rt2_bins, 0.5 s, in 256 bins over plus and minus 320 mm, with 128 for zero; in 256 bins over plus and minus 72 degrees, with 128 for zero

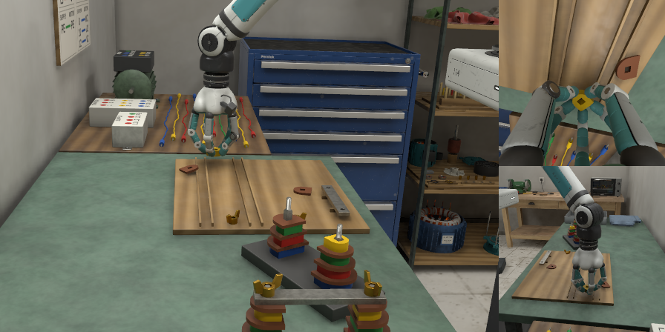R 619 -307 49, 0 0 -100, 80 -60 0, 29, tips 0 -22 146, 20 -6 147, 13 18 144, -12 20 147, -18 -6 146. Base. Camera 671 1071 451, -9 -95 -31, -100 9 4

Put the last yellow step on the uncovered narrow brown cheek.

0 128 128 136 128 128 128 233 128 128 128 127 128 128 128 128 128 128 128 128 128 128 128 128 128 128
